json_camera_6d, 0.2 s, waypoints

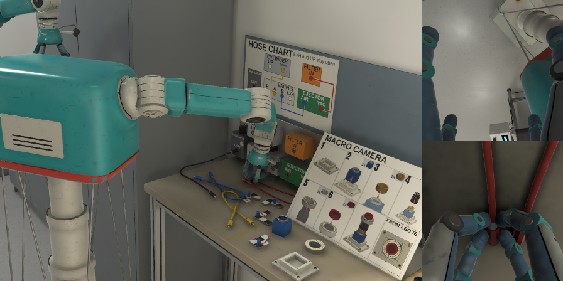R 161 142 1883, -14 86 48, -99 -12 -7, 15, tips 0 -12 122, 12 0 123, 0 17 122, -15 0 123. L -531 -251 1697, -2 93 37, 95 14 -29, 126, tips 0 73 123, 73 0 123, 0 -73 123, -73 0 123. Camera 835, 3 -93 -37
{"right": {"position": [0.161, 0.142, 1.883], "rotation": [0.002, 0.486, -0.874, -0.990, -0.125, -0.072], "gripper": 0.015, "thumb": [0.000, -0.012, 0.122], "index": [0.012, 0.000, 0.123], "middle": [0.000, 0.017, 0.122], "ring": [-0.015, 0.000, 0.123]}, "left": {"position": [-0.531, -0.251, 1.697], "rotation": [0.315, -0.346, 0.884, 0.949, 0.136, -0.285], "gripper": 0.126, "thumb": [0.000, 0.073, 0.123], "index": [0.073, 0.000, 0.123], "middle": [0.000, -0.073, 0.123], "ring": [-0.073, 0.000, 0.123]}}

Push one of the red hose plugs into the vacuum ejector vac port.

{"right": {"position": [0.158, 0.147, 1.884], "rotation": [0.004, 0.484, -0.875, -0.988, -0.131, -0.077], "gripper": 0.000, "thumb": [0.000, 0.000, 0.117], "index": [-0.005, 0.000, 0.113], "middle": [0.000, -0.002, 0.113], "ring": [0.004, 0.000, 0.113]}, "left": {"position": [-0.531, -0.252, 1.697], "rotation": [0.310, -0.346, 0.886, 0.950, 0.135, -0.280], "gripper": 0.126, "thumb": [0.000, 0.073, 0.123], "index": [0.073, 0.000, 0.123], "middle": [0.000, -0.073, 0.123], "ring": [-0.073, 0.000, 0.123]}}
